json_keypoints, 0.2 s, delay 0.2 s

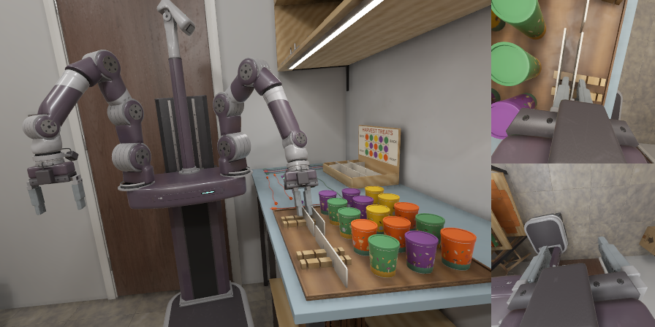R 274 -340 129, 0 0 -100, 0 -100 0, 94. L 351 350 40, 41 -6 -91, -13 -99 0, 18. Base. Camera 1031 80 347, -97 15 -20, 17 98 -8
{"right": {"points": [274.3, -340.4, 249.2, 274.2, -283.4, 129.2, 274.2, -397.4, 129.2]}, "left": {"points": [301.4, 357.0, 149.2, 348.1, 331.2, 40.1, 353.2, 369.0, 40.0]}, "base": [0.0, 0.0, 0.000]}

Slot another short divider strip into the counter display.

{"right": {"points": [273.9, -340.6, 249.1, 273.9, -283.7, 129.1, 273.9, -397.7, 129.2]}, "left": {"points": [301.2, 356.8, 149.7, 349.3, 340.2, 40.5, 351.9, 360.2, 40.5]}}
